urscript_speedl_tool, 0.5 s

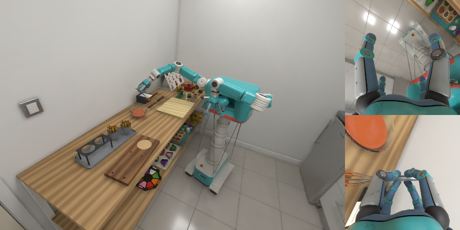R -272 585 1334, -67 68 -30, -68 -40 61, 14, tips 0 -14 122, 14 0 122, 0 13 123, -14 0 122. L 328 572 1013, 0 100 0, -76 0 65, 126, tips 0 73 123, 73 0 123, 0 -73 123, -73 0 123. Base. Camera 1638, 3 53 85, 100 -6 0

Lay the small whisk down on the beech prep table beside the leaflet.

speedl(in_tool([-0.244, 0.083, -0.077, 0.22, -0.43, 0.36]), a=5) # right
rq_move(255) # right
set_thumb([0.000, 0.000, 0.000]) # right
set_index([-0.002, 0.000, 0.002]) # right
set_middle([0.000, 0.000, 0.000]) # right
set_ring([0.000, 0.000, 0.000]) # right
speedl(in_tool([0.000, 0.000, 0.000, 0.00, 0.00, 0.00]), a=5) # left
rq_move(0) # left
set_thumb([0.000, 0.000, 0.000]) # left
set_index([0.000, 0.000, 0.000]) # left
set_middle([0.000, 0.000, 0.000]) # left
set_ring([0.000, 0.000, 0.000]) # left
set_base([0.000, 0.000, 0.000])
